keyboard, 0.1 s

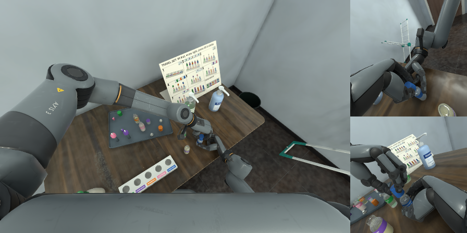R 138 688 290, -89 40 24, 26 0 97, 22, tips 17 27 123, 25 65 124, 6 65 124, -13 40 63. L 132 628 287, 6 100 -1, -100 6 0, 14, tips 16 -31 123, 25 -60 124, 6 -63 124, -14 -43 56. Base. Head 0 57. Camera 727, 0 84 55, 100 0 0

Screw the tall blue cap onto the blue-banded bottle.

R> x15 thumb 0 1 0 index 0 -2 0 L> x14
